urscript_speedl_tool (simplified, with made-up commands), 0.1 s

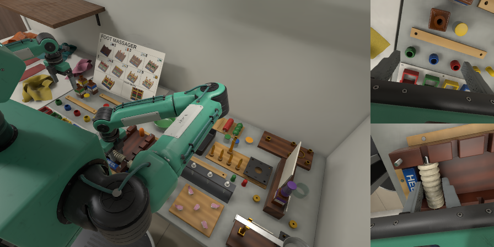R -242 738 498, 0 100 -1, 52 1 86, 35. L -563 653 856, 0 100 0, 92 0 -39, 110. Base. Camera 780, 5 73 69, 100 -6 0

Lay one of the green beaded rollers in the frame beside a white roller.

right: speedl(in_tool([-0.001, 0.002, -0.076, 0.00, 0.00, 0.00]), a=5)
right: rq_move(175)
left: speedl(in_tool([0.000, 0.000, 0.000, 0.00, 0.00, 0.00]), a=5)
left: rq_move(0)
set_base([0.000, 0.000, 0.00])
